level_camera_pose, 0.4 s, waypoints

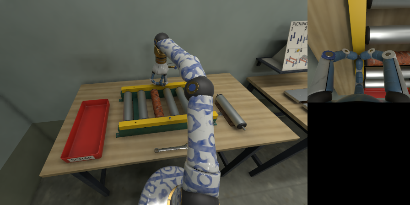R 38 457 627, 0 100 -1, -40 -1 -92, 9, tips 0 -13 132, 11 6 132, -10 8 132. Base. Camera 557, 0 70 71, 100 0 0
R510614407500600499460499408009t500500500i500500500m500500500 B500500500

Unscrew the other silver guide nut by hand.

R510615407500600499418499443019t500495500i504502500m495502500
